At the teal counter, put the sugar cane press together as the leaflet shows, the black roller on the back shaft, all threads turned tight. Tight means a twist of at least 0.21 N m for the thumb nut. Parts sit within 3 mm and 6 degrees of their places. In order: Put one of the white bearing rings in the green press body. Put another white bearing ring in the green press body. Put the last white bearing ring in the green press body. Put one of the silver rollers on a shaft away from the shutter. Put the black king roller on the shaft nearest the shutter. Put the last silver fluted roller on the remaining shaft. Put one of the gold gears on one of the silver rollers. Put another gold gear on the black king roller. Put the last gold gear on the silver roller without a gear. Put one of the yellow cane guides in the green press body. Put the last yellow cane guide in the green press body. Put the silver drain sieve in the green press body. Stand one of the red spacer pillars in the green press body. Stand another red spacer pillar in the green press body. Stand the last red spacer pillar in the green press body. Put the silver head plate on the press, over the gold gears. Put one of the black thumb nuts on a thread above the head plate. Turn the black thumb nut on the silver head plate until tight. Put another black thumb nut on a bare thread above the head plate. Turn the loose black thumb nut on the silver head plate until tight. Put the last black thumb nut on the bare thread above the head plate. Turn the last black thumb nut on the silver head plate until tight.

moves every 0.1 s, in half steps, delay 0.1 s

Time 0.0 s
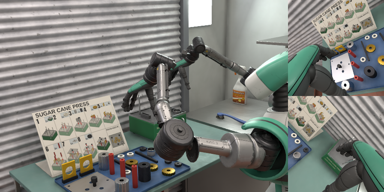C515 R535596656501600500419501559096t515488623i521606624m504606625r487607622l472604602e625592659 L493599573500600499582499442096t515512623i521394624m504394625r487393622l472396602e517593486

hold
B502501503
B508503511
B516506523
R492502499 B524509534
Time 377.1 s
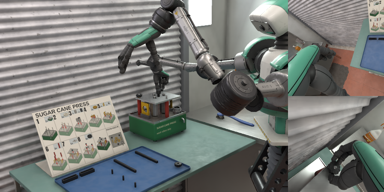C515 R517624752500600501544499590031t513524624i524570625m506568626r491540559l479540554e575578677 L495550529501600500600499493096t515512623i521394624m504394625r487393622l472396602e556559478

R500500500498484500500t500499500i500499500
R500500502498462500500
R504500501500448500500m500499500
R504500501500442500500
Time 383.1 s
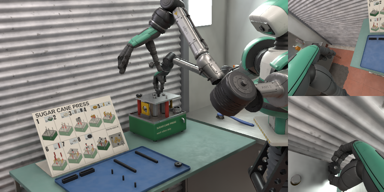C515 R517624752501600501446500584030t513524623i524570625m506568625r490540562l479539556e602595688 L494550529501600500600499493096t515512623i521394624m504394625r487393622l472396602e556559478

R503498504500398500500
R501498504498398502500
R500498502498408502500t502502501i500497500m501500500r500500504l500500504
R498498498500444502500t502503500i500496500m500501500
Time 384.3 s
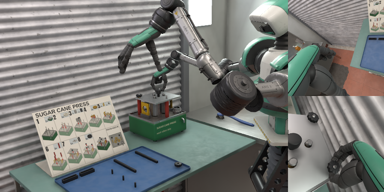C515 R518624752500600501403500524023t513529624i523567625m506566625r491540563l479540556e600589690 L495550529501600500600499493096t515512623i521394624m504394625r487393622l472396602e556559478

R498500500500554500500r500500497l500500498
R498500498500546500500t505529489i498486496m500486495l500500498
R498500498500536500500t506532487i498484495m500485494r500500497l500501498
R498500500500532500500l500501498
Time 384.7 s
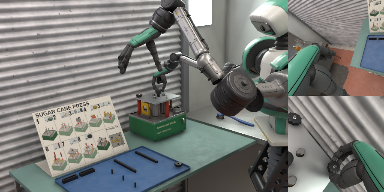C515 R518624752500600501417500555023t513529624i523567625m506566625r491540559l479540554e604593690 L495550529501600500600499493096t515512623i521394624m504394625r487393622l472396602e556559478

R498500500500532500500r499501498l500501498
R498500498502532500500
R498500498502532500500
R498500500500532500500t508532486r500501499l500501499
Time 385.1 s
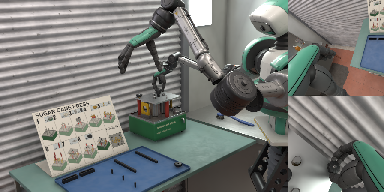C515 R518624752500600501430499572023t511529624i524567625m507566625r490541557l479541552e604595689 L495550529501600500600499493096t515512623i521394624m504394625r487393622l472396602e556559478

R498500500500532500500
R498500500500530498500t510533486r500502499
R498500500500530498500
R496500501500532500500
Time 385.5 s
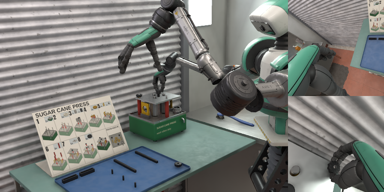C515 R518624752500600501447499585023t511529624i524566625m507566625r490542556l478542551e601595688 L495550529501600500600499493096t515512623i521394624m504394625r487393622l472396602e556559478

R496498499500532500500
R496498499500532500500
R496500501500528500500t511533486m498484493
R498500500500518500500
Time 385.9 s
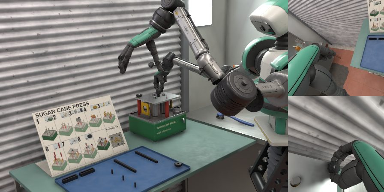C515 R518624752500600501467499594023t510529624i524566625m507566625r490543556l478542551e597595686 L495550529501600500600499493096t515512623i521394624m504394625r487393622l472396602e556559478

R498498500
Rt513533486
hold
hold
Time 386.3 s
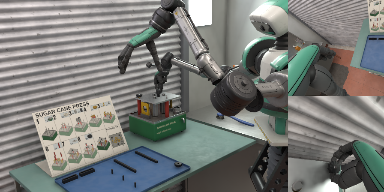C515 R518624752500600501472499596023t512528624i524566625m505566625r490543556l478542551e597595686 L495550529501600500600499493096t515512623i521394624m504394625r487393622l472396602e556559478

R498500500500508500500
R498500500500518500500
R498500500500526500500
R498498500500530500500
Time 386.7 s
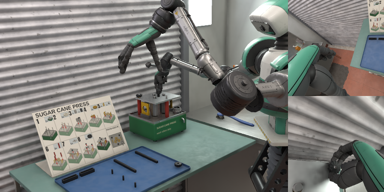C515 R517624752500600501479499598023t515529624i524566625m505566625r490543556l478542551e594594685 L495550529501600500600499493096t515512623i521394624m504394625r487393622l472396602e556559478

R498498500500530498500
R498500500500528498500
R498498500500528500500
R500498500500530500500
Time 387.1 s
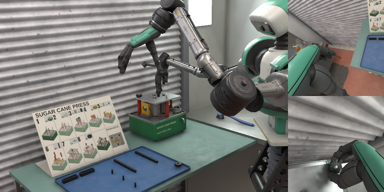C515 R517624752501600501498499600022t514529624i524566625m505566625r490543556l478542551e589592683 L495550529501600500600499493096t515512623i521394624m504394625r487393622l472396602e556559478

R500498500500530500500
R500498500500530500500
R500498500500522500500
hold
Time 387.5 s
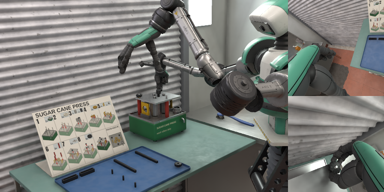C515 R517624752500600501518499598022t513529624i524566625m505567625r490543556l478542551e584589681 L495550529501600500600499493096t515512623i521394624m504394625r487393622l472396602e556559478

hold
Rt510529489i497487496m500485494
Rt505514497i499494499m500493498
Rt500499500i500501500m500500501
Rm500501500
Rt501499500i500502500m500502500
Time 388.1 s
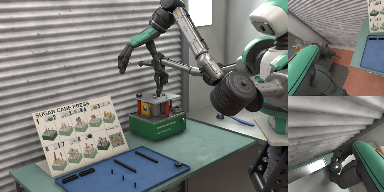C515 R517624752500600501520499598025t511527624i525566625m505568626r490543556l478542551e583589681 L495550529501600500600499493096t515512623i521394624m504394625r487393622l472396602e556559478

R502500500500496500500t501499500i500502500m500502499
R502500500500464500500t501497500i500504500m500504500
R502500500500430500500t501496500i500504500
R502500502500410500500t501496500i500502500m500501500r500499501l500499501
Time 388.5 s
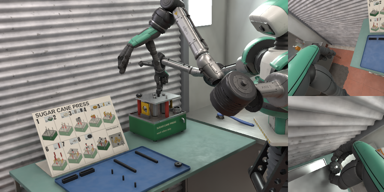C515 R517624752500600501505499600031t512525624i525570625m505571625r490543556l478542551e590593683 L494550529501600500600499493096t515512623i521394624m504394625r487393622l472396602e556559478

R504500501500404500500t500497500i500499500m500499500
R504500501500404500500
R502500502500410500500t502503500i499498500m501497500r500498509l501498508
R500498502500440502500t502505500i499496500m501495500
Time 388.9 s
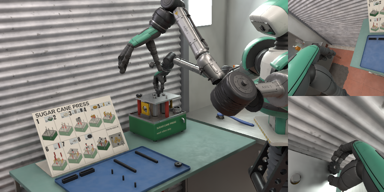C515 R518624752501600501443500582034t513522624i525570625m505571625r490541557l478541552e602595688 L495550529501600500600499493096t515512623i521394624m504394625r487393622l472396602e556559478

Ri499496500m501495500
Rt501504500i500496500m500495500
Rt501499500i500501500m500495500
Rt501506499i500497500m500497499
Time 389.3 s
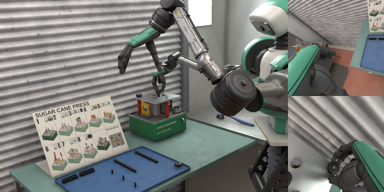C515 R518624752500600501429499570028t515524624i524568625m506566626r490540566l479539559e603595689 L495550529501600500600499493096t515512623i521394624m504394625r487393622l472396602e556559478

Rt502519495i499491498m500492496r500501498l500500498
Rt503529490i498486496m499487494r500500497
R500500498500502500500t502523493i498489497m499489496l501500497
R498500498500512500500t503524492i498488496m499488495r500500497l501501497
R498500498500522498500i498487496r500500497
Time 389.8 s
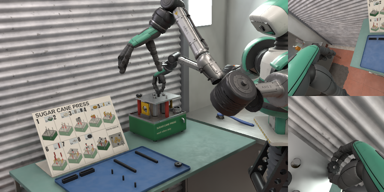C515 R518624752500600501430499571024t514527624i524566625m506565625r490540563l479539557e603595689 L495550529501600500600499493096t515512623i521394624m504394625r487393622l472396602e556559478

R500500500500528500500t504525492m500487495r500500497l500500498
R500500500500530500500t506528490i498486496m500485494r500500497l500500498
R500500498500530500500t508531488i498485495m500484493l500500498
R498500498500530500500t509532488i498484495m500483493r500501497l500501498
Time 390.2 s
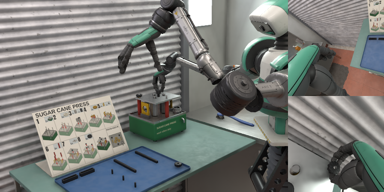C515 R517624752500600501445499583023t510528624i524565625m506565625r490540559l479540554e601596688 L495550529501600500600499493096t515512623i521394624m504394625r487393622l472396602e556559478

R500500498500530500500l500501498
R500500498500530500500t512532488
R500500498500532498500
R500500498500530498500t515532487m498482492r499501499l500501499
